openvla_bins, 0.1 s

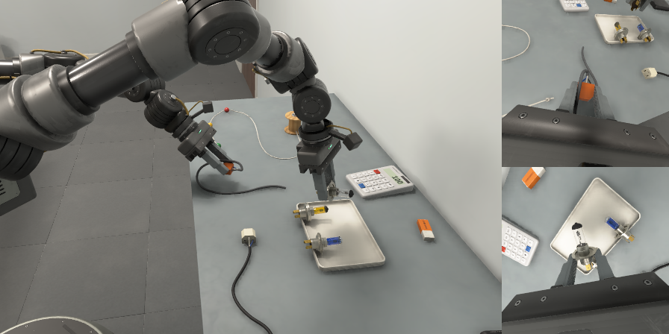R 164 48 875, 23 85 47, -51 52 -69, 33. L -64 -4 1033, 73 66 18, -27 51 -82, 29. Camera 616, 1 -84 -54

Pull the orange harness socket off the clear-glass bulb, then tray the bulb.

134 134 128 121 124 122 63 129 136 132 128 128 128 42
